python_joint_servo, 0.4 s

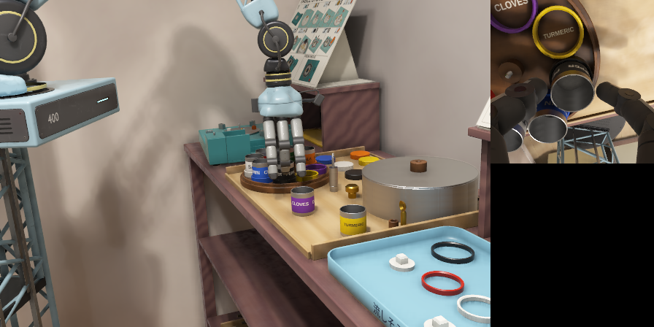R joints -50 41 -23 119 27 26 87, 544 272 76, 2 -6 -100, 19 -98 6, 53, tips 0 -39 176, 30 101 173, 0 37 178, -30 100 174. Torso joints 562. Camera 700 -925 402, -20 95 -26, 98 18 -7
arm.servo_j([-0.871, 0.721, -0.397, 2.078, 0.470, 0.446, 1.511])
arm.gripper.move(0.053)
arm.move_thumb(0.000, -0.039, 0.176)
arm.move_index(0.030, 0.101, 0.173)
arm.move_middle(0.000, 0.037, 0.178)
arm.move_ring(-0.030, 0.100, 0.174)
torso.move(0.562)

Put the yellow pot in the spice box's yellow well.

arm.servo_j([-0.844, 0.647, -0.425, 2.088, 0.405, 0.495, 1.439])
arm.gripper.move(0.057)
arm.move_thumb(0.000, -0.042, 0.176)
arm.move_index(0.030, 0.124, 0.158)
arm.move_middle(0.000, 0.040, 0.178)
arm.move_ring(-0.030, 0.124, 0.158)
